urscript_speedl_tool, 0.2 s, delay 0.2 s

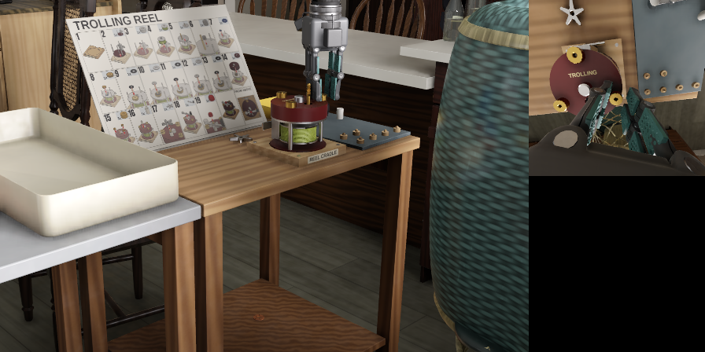R 123 343 1543, 0 100 0, 94 0 34, 27. Camera 473, 0 33 95, 100 -1 0

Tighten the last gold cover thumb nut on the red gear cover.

speedl(in_tool([0.001, -0.001, 0.003, -0.01, 0.00, -2.10]), a=5)
rq_move(194)
